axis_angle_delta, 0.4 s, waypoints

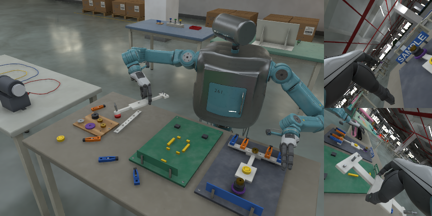R 458 -334 197, 13 19 -97, 66 72 23, 41, tips 15 8 125, 15 84 125, 6 44 63. L 571 290 107, 70 8 -71, -71 12 -69, 96, tips 15 12 123, 21 -106 124, 4 -106 125. Base. Camera 1366 96 748, -80 -31 -51, -37 93 2

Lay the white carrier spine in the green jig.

right position: 0.8 16.0 -0.8; rotation: -0.29 0.00 0.96 25.3; gripper: 2.6; thumb: 0.2 3.4 -0.6; index: 0.3 -3.4 -0.7; middle: 0.0 0.0 0.1
left position: 0.0 0.0 -0.1; index: 0.0 0.0 0.0; middle: 0.0 0.0 0.0
base: 0.0 0.0 0.0
